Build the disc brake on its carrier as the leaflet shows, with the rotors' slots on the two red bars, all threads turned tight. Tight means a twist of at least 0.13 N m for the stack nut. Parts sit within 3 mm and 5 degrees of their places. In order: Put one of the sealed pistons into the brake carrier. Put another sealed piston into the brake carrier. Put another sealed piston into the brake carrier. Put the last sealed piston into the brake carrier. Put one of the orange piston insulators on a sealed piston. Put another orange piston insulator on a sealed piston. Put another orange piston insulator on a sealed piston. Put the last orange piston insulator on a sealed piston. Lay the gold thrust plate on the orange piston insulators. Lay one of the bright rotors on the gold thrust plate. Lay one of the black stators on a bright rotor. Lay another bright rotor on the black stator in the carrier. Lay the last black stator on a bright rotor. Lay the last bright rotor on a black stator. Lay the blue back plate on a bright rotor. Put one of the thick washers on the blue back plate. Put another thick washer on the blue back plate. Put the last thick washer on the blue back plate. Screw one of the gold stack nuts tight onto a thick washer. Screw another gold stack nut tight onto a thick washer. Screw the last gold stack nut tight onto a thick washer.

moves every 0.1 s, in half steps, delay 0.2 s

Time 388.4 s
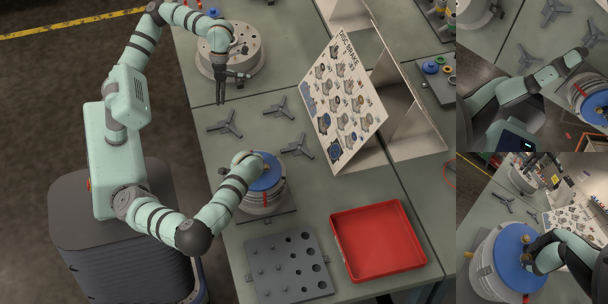C553 R492877514500600500534500594010t513527604i518551605m503549605e453816428 L468856576500541409519411459071t601496542i519411604m504415608e414829650

R498494496498514496500
hold
hold
hold
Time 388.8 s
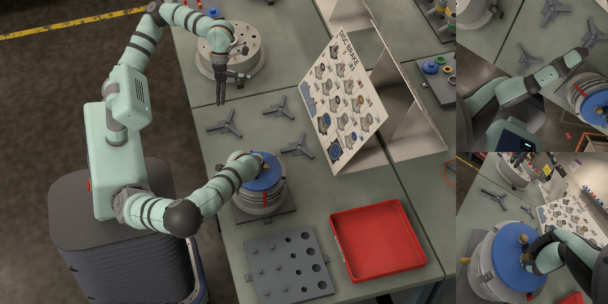C553 R492877514500600500545500589010t513527604i518551605m503549605e447803436 L468856576500541409519411459071t601496542i519411604m504415608e414829650

R496496499500496500500t503508498i499493498m500498500
R496496499500492500500t500502500i500498500m500499500
R496496499501482498500t500499500i500501500m500501500e520530483
R496496499501466498500t500498500m500502500e531552474
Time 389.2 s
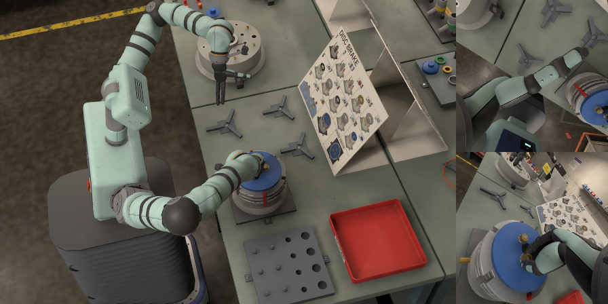C553 R492877514500600500545500589011t513527604i518551605m503550605e447803436 L468856576500541409519411459071t601496542i519411604m504415608e414829650

R497498497500434500500t500498499i500502499m500502499
R498498496500406500500t500498500i500502500m500502500
R500498497502394501500t500496500i500505500m500506500
R498498499502392501500i499505500m501507500
